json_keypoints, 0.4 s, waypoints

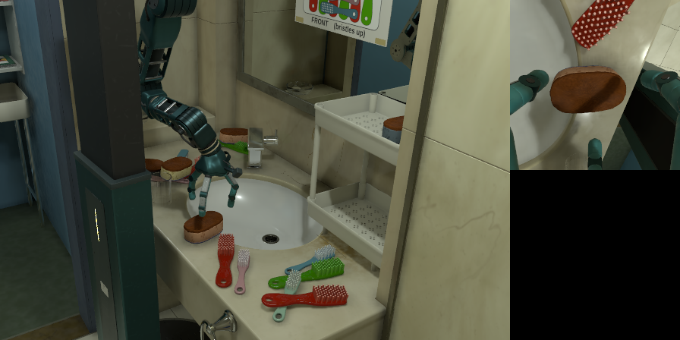R 108 -111 108, -16 -3 -99, -93 34 14, 112, tips 0 -64 153, 55 32 152, -56 32 152. Base. Camera -634 -1218 855, 57 70 -43, 78 -62 3
{"arm": {"points": [127.2, -107.1, 226.6, 169.5, -133.1, 99.0, 46.9, -88.5, 117.4], "thumb": [0.0, -64.3, 152.8], "index": [55.2, 31.9, 152.5], "middle": [-55.8, 32.2, 152.2]}, "base": [0.0, 0.0, 0.000]}

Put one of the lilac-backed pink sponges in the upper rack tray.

{"arm": {"points": [122.3, -97.8, 220.0, 163.4, -123.8, 92.0, 41.2, -78.9, 111.4], "thumb": [0.0, -63.9, 152.7], "index": [55.6, 31.8, 152.5], "middle": [-56.0, 32.5, 152.2]}, "base": [0.8, 0.0, 0.000]}
